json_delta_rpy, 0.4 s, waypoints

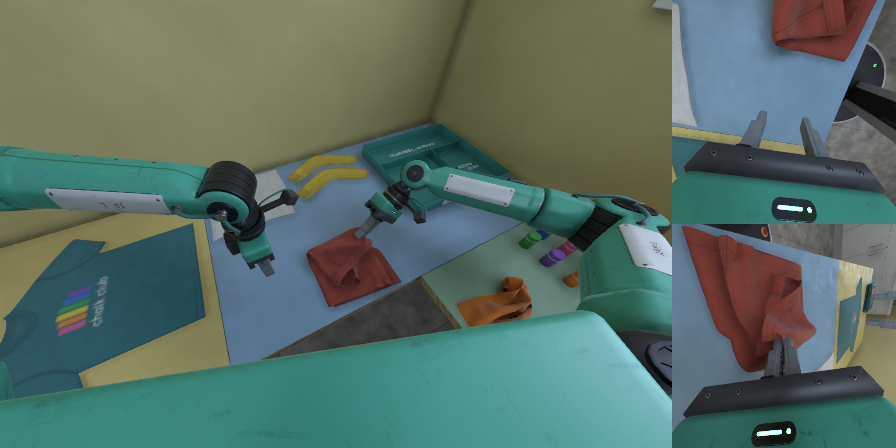R 475 -129 76, -29 68 -68, -27 62 74, 3. L 391 112 143, 0 0 -100, -95 -32 0, 50. Base. Head -8 52. Camera 129 -11 586, 61 -8 -79, -14 -99 0

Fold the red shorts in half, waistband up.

{"right": {"position": {"x": -31.7, "y": -6.2, "z": -3.9}, "rotation": {"roll": 0.0, "pitch": 0.1, "yaw": -8.5}, "grip": 0.06}, "left": {"position": {"x": 0.2, "y": 0.1, "z": 0.0}}, "base": {"forward": 0.1, "left": -0.2, "turn_left": 0.0}}
